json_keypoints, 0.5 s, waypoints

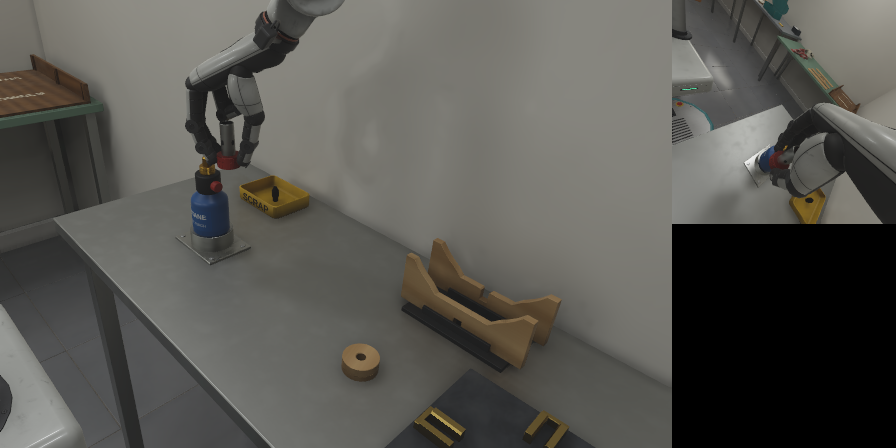R 533 133 207, 1 -1 -100, -44 90 -1, 28, tips 21 39 177, 34 88 178, 9 89 178, -15 61 79, -31 60 72. Base. Camera 103 -529 525, 63 60 -50, 71 -70 5
{"arm": {"points": [531.6, 133.5, 326.5, 543.7, 110.9, 206.9, 522.7, 154.2, 206.2], "thumb": [20.9, 39.1, 176.7], "index": [34.1, 87.8, 177.9], "middle": [8.6, 89.2, 178.1], "ring": [-14.6, 60.9, 79.3], "little": [-31.1, 59.7, 72.0]}, "base": [0.0, 0.0, 0.000]}

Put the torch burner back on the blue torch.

{"arm": {"points": [535.2, 201.5, 325.8, 545.9, 188.4, 205.9, 524.1, 213.3, 205.8], "thumb": [23.0, 58.7, 171.8], "index": [32.5, 79.0, 175.1], "middle": [8.1, 80.6, 174.5], "ring": [-15.0, 61.4, 79.0], "little": [-30.3, 59.3, 72.4]}}
